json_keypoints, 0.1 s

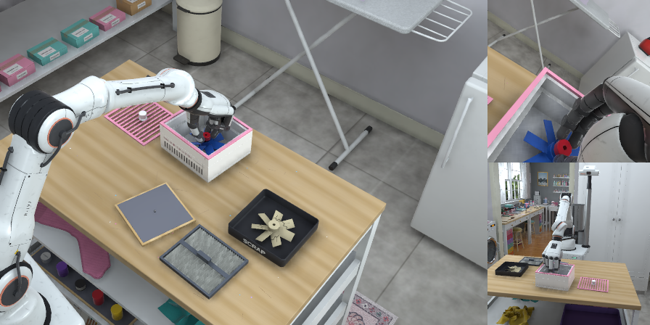R 759 140 70, 0 0 -100, 100 5 0, 18, tips 21 46 176, 34 86 178, 9 85 177, -14 60 80, -31 60 73. Base. Camera -117 -863 1318, 50 49 -71, 73 -68 6
{"arm": {"points": [759.6, 139.8, 190.0, 740.2, 138.5, 70.0, 778.3, 140.5, 69.9], "thumb": [20.5, 46.4, 176.3], "index": [33.6, 86.3, 177.6], "middle": [8.9, 85.3, 177.2], "ring": [-14.3, 60.5, 79.7], "little": [-31.3, 60.0, 72.6]}, "base": [0.0, 0.0, 0.000]}

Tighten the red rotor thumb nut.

{"arm": {"points": [760.2, 142.4, 191.3, 748.7, 143.0, 71.3, 771.9, 139.7, 71.3], "thumb": [22.5, 57.5, 173.6], "index": [32.7, 81.6, 176.2], "middle": [8.8, 81.2, 175.8], "ring": [-14.4, 60.8, 79.2], "little": [-30.8, 59.9, 72.7]}}
